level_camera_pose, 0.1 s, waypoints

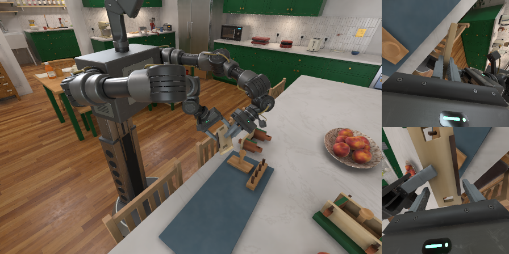R 150 496 685, 71 71 -2, -71 71 2, 80. L 169 487 641, -68 67 -30, -71 -70 2, 11. Base. Camera 667, 0 56 83, 100 -1 0
R537624421571571498429571502080 L542622410432567470429430502011 B500500500

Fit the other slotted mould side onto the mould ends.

R535622421570571499429570502080 L544623410432567470429430502000
